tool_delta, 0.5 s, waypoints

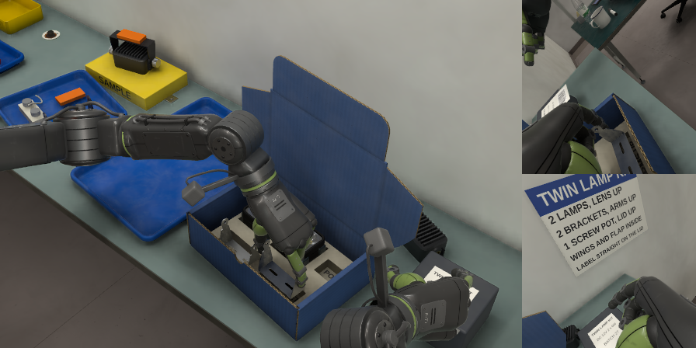R 225 715 579, 7 55 83, 100 -2 -7, 46, tips 15 5 125, 15 88 125, 6 43 74, -10 40 66, -21 39 59. L 37 834 693, 5 100 8, -68 -3 73, 49, tips 14 -3 124, 16 -91 125, 6 -44 63, -11 -43 56, -22 -42 51. Base. Camera 913, 0 68 73, 100 -1 0

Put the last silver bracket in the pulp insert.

R500500500500500500501t500500500i501500500m500500500r500500499l501500500 L503499505501497499485t500485500i500514500m500500500r501501500l500500500 B500501500
